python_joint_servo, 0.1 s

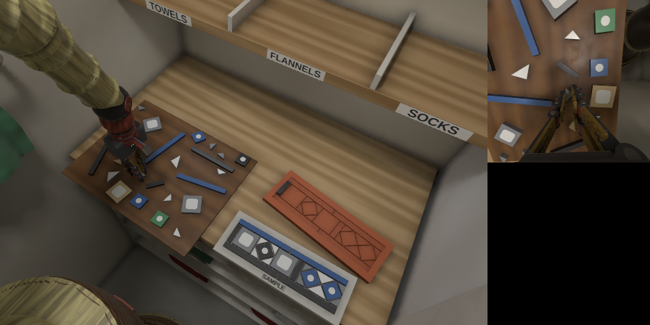R joints -24 20 41 94 0 24 -63, 490 206 32, -1 0 -100, -100 6 1, 11. Torso joints 263. Base. Camera 193 -290 845, 49 27 -83, 52 -85 3
arm.servo_j([-0.418, 0.357, 0.719, 1.648, 0.005, 0.420, -1.098])
arm.gripper.move(0.011)
torso.move(0.263)
base.move(0.000, 0.000, 0.000)

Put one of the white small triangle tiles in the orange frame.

arm.servo_j([-0.419, 0.347, 0.716, 1.654, 0.005, 0.427, -1.098])
arm.gripper.move(0.009)
